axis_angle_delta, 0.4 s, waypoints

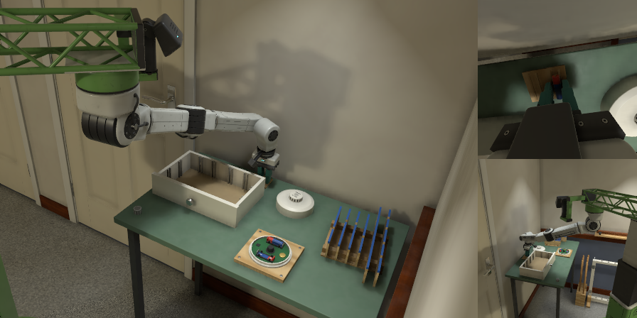R 887 350 845, 8 8 -99, 73 -68 0, 20. Base. Camera 326 -1011 1826, 27 81 -52, 96 -28 6

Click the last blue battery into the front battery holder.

position: 0.0 0.0 0.0; gripper: 0.0
base: 0.0 0.0 0.0
